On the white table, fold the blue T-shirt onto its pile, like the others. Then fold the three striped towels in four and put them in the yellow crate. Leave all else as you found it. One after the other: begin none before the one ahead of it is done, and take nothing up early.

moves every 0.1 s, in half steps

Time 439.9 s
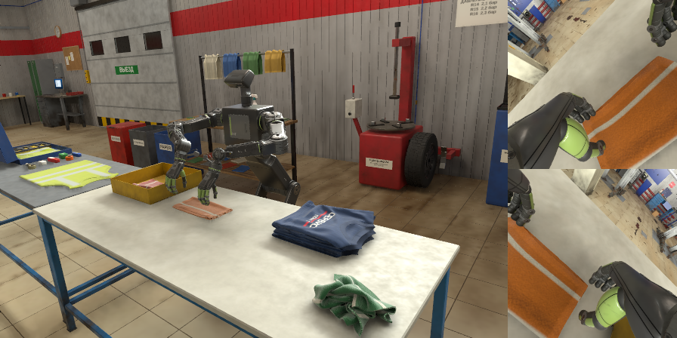C516 R397653708508599512447514416050t515515625i521580626m504581625r487580622l472582609e381593795 L438655671513599511576483563047t515484624i521422625m504422625r487422622l472420609e526598696

R475464549494480501500t501509499i500495499m500497500 L474488531499532502500t501486498i500506499m500503499
R476464548493478502500t500499500i500500499m500499500 L474490528499530502500t500495500i500503500
R477464546493478502500i500501500 L475492526500530500500t501489498i500507499m500505499
R477464546496480502500e471478554 L475492526500530500500t499507501i500498501m500499501
R477464546496480502500t500498500 L476490529500530503500m500498501
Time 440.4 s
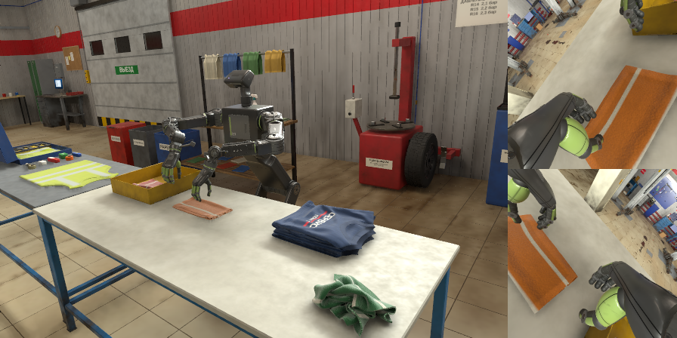C516 R390644721504600507464508407049t515515624i521580625m504579625r487580622l472582609e370588811 L431653678515599506591484538038t515478624i521426625m504424625r487422622l472420609e522599696

R477464546493480502500 L476490529500530503500
R477464546493480502500 L476492529499530502500
R476464548496478502500 L476492529499530502500
R477464546496478502500 L477492528500530500500
R477464546494480501500 L475490526500530500500
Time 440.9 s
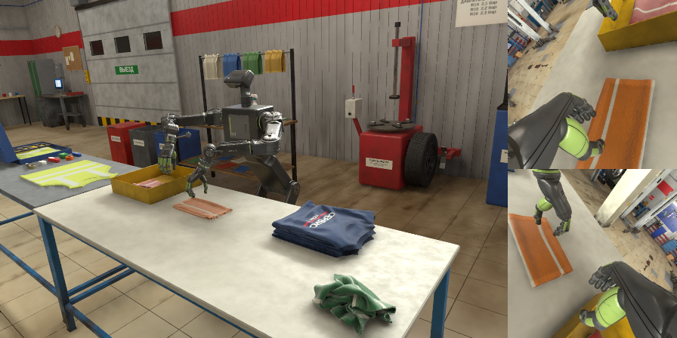C516 R383634733501600502484502401050t515514624i521580625m504579625r487580622l472582609e364585829 L424652685515599501598485510045t514483624i521424626m504423625r487422622l472420609e516600696

R477466546494480501500 L475492526500530503500e473496504
R480470540494476501500 L474502531500530503500
R482478534494474501500 L472510534500530503500
R483484533493474499500 L468516536502530501500
R483484533494474498500 L466516534502530501500
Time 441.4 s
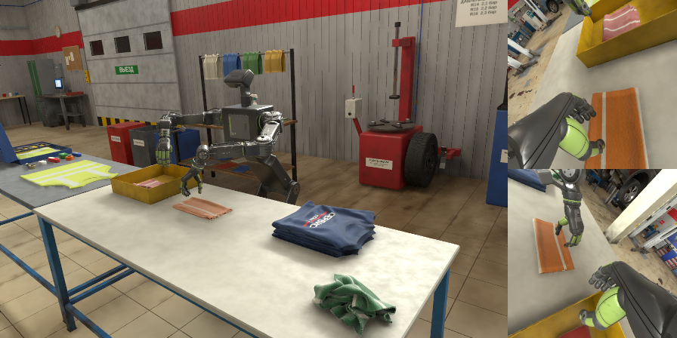C516 R377628743501600496507496400050t515514624i521580625m504579625r487580622l472582609e363585843 L415654694513599498597487481045t514483624i521424626m504423625r487422622l472420609e508601698

R483484533496474499500 L468514536500530503500
R484484531496474499500 L469514534500530503500
R484482531494472498500 L469516534502530501500
R483482533494472498500 L470514533499530502500
R483484533494474501500 L470514533499530502500
